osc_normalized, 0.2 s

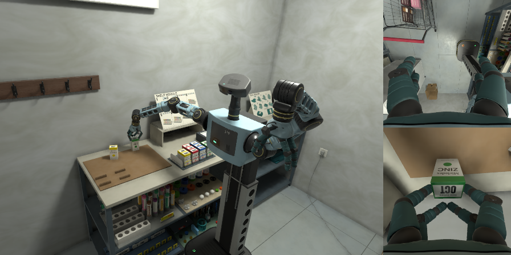R 287 -779 117, -2 -30 -95, 100 -7 0, 49, tips 19 -31 131, 19 34 131, -19 8 125, -19 -8 126. L 343 437 580, 0 0 -100, 0 -100 0, 112, tips 19 66 131, 19 -66 131, -19 -66 131, -19 66 131. Base. Camera 996 790 969, -58 -71 -40, -79 61 6

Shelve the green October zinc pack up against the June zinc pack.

[-0.003, -0.004, 0.237, 0.001, 0.001, 0.007, 0.38, 0.000, 0.000, 0.000, 0.000, 0.000, 0.000, 0.000, 0.000, 0.000, 0.000, 0.000, 0.000, 0.000, -0.002, 0.001, 0.000, 0.000, 0.000, -1.00, 0.000, 0.000, 0.000, 0.000, 0.000, 0.000, 0.000, 0.000, 0.000, 0.000, 0.000, 0.000, 0.000, 0.000, 0.000]
